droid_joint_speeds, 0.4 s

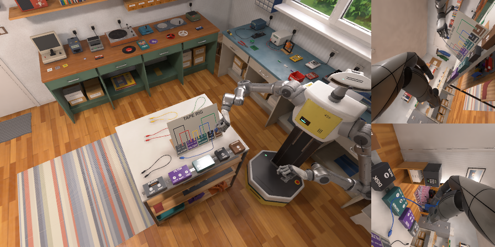R joints 1 59 7 130 70 -53 -63, 585 -396 252, 78 -12 -61, 18 98 4, 0, tips 18 41 122, 20 60 124, 7 49 68, -11 47 60. L joints 0 39 -40 139 3 -27 -4, 484 80 181, 73 -32 -60, -18 76 -63, 14, tips 16 -29 122, 18 -72 124, 7 -47 80, -11 -44 71. Torso joints 798. Base. Camera 1251 134 1408, -36 -49 -79, -79 62 -2

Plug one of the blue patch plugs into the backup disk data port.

[-0.06, -0.11, -0.12, 0.01, -0.16, 0.07, -0.03, 1.00, 0.000, 0.000, 0.000, 0.000, 0.000, 0.000, 0.000, 0.000, 0.000, 0.000, 0.000, 0.000, 0.00, 0.00, 0.00, 0.00, 0.00, 0.00, 0.00, 0.86, 0.000, 0.000, 0.000, 0.000, 0.000, 0.000, 0.000, 0.000, 0.000, 0.000, 0.000, 0.000, 0.000, 0.000, 0.000, 0.000]
